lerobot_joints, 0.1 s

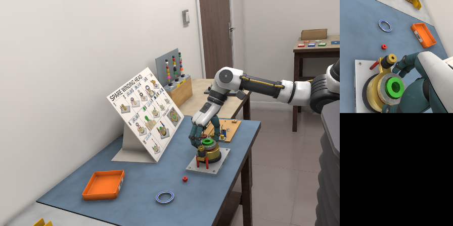R joints 11 29 97 55 -80 -42, 466 -311 79, 0 0 -100, 68 73 0, 60, tips 14 9 124, 24 85 125, 6 85 126, -10 43 56, -22 42 51. Torso joints 440. Base. Camera 249 582 567, 33 -87 -37, -94 -31 -13
{"j1.pos": 11.4, "j2.pos": 29.1, "j3.pos": 96.9, "j4.pos": 54.8, "j5.pos": -79.8, "j6.pos": -42.0, "grip.pos": 63, "thumb_x.pos": 14.2, "thumb_y.pos": 9.5, "thumb_z.pos": 124.4, "index_x.pos": 24.4, "index_y.pos": 84.5, "index_z.pos": 125.5, "middle_x.pos": 6.0, "middle_y.pos": 85.0, "middle_z.pos": 125.6, "ring_x.pos": -9.8, "ring_y.pos": 43.3, "ring_z.pos": 55.6, "little_x.pos": -22.1, "little_y.pos": 41.9, "little_z.pos": 50.7, "t1.pos": 439.9, "forward.pos": 0.0, "left.pos": 0.0, "turn_left.pos": 0.0}

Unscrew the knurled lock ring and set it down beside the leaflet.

{"j1.pos": 5.7, "j2.pos": 25.1, "j3.pos": 103.9, "j4.pos": 37.4, "j5.pos": -72.9, "j6.pos": -17.7, "grip.pos": 70, "thumb_x.pos": 14.3, "thumb_y.pos": 5.3, "thumb_z.pos": 124.3, "index_x.pos": 24.0, "index_y.pos": 88.2, "index_z.pos": 125.4, "middle_x.pos": 6.0, "middle_y.pos": 87.5, "middle_z.pos": 125.7, "ring_x.pos": -9.7, "ring_y.pos": 41.6, "ring_z.pos": 60.3, "little_x.pos": -21.6, "little_y.pos": 40.2, "little_z.pos": 54.4, "t1.pos": 439.9, "forward.pos": 0.0, "left.pos": -0.2, "turn_left.pos": 0.0}
